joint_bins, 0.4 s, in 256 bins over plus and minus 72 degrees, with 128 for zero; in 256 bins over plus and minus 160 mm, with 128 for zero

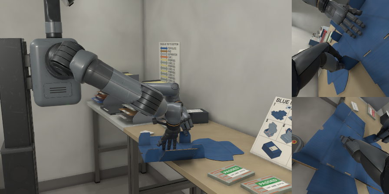R joints 54 33 -77 87 66 -55 -10, 528 -13 821, -8 -29 -95, 25 92 -30, 30, tips 58 103 74, 33 142 96, 6 157 97, -22 144 97. L joints 48 22 -24 46 78 -69 -101, 694 149 862, 34 -9 -94, 15 99 -4, 0, tips 17 -39 124, 24 -55 126, 6 -44 75, -13 -40 66. Torso joints 737. Base. Camera -3 -1288 1344, 31 93 -18, 95 -32 -2

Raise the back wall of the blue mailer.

128 128 128 129 128 128 128 68 128 128 128 128 128 128 128 126 130 128 128 128 118 132 129 146 126 127 135 0 131 110 118 127 145 117 128 128 125 128 128 126 128 128 128 128
